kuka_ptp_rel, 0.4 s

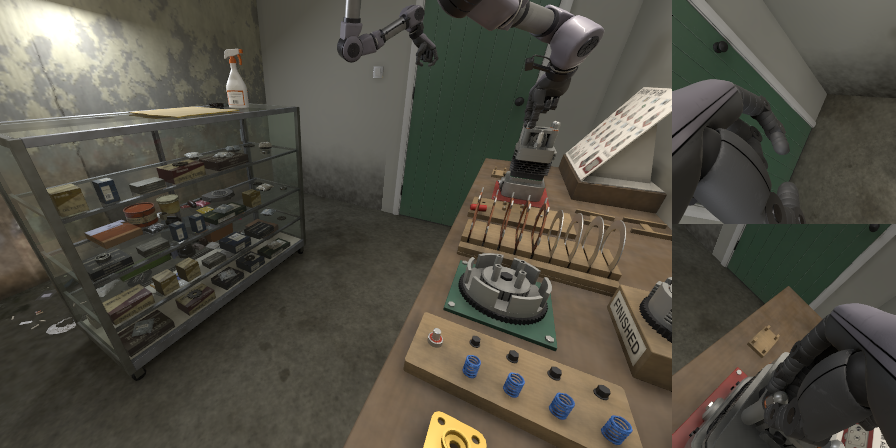R joints -16 34 102 62 -59 -53, 354 -361 1032, 0 0 -100, 63 78 0, 6, tips 14 34 124, 21 57 126, 5 54 125, -11 40 61, -27 38 55. L joints -5 14 126 10 -83 8, 430 315 1196, 0 0 -100, -100 0 0, 13, tips 15 -27 109, 23 -66 110, 5 -43 74, -11 -40 66, -27 -37 59. Torso joints 772. Base. Camera -475 -995 1143, 30 84 -46, 94 -33 1

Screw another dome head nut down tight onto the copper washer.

R: PTP_REL {A1 -6.58, A2 -9.95, A3 5.34, A4 -33.76, A5 11.77, A6 43.90}
R: GRIP(0.0)
R: SET_thumb({thumb_x 1.0, thumb_y 5.3, thumb_z -3.2})
R: SET_index({index_x 0.0, index_y -2.5, index_z -2.2})
R: SET_middle({middle_x 0.0, middle_y -1.2, middle_z -1.2})
R: SET_ring({ring_x -0.1, ring_y 1.0, ring_z -3.3})
R: SET_little({little_x -0.1, little_y 1.0, little_z -2.3})
L: PTP_REL {A1 0.00, A2 0.14, A3 0.01, A4 0.08, A5 0.00, A6 0.07}
L: GRIP(13.2)
